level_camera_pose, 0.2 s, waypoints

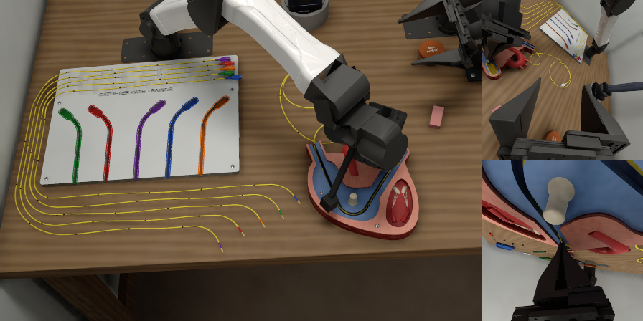R 160 941 538, 57 77 28, -72 31 62, 1. L 205 808 704, -90 45 -2, -22 -40 89, 75. Camera 966, -9 85 51, 99 11 0
R540735384557577528428531562001 L551702426410545498478460589075

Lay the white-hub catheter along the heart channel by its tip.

R540735385557577528428531562000
